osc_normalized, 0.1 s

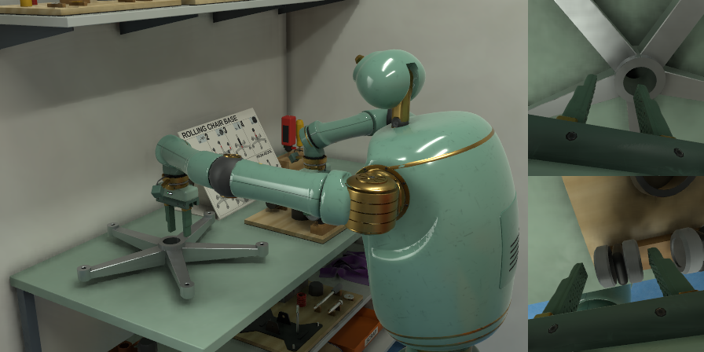R 444 -256 87, -1 1 -100, -13 -99 -1, 74. L 676 88 105, 0 -1 -100, 99 -17 0, 46. Base. Camera -261 1361 750, 45 -84 -31, -88 -47 -2

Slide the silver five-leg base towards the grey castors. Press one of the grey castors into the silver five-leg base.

[-0.011, -0.004, -0.024, -0.004, -0.013, 0.000, -0.34, 0.005, -0.005, -0.089, 0.000, 0.000, 0.000, 0.17, 0.000, 0.000, 0.000]
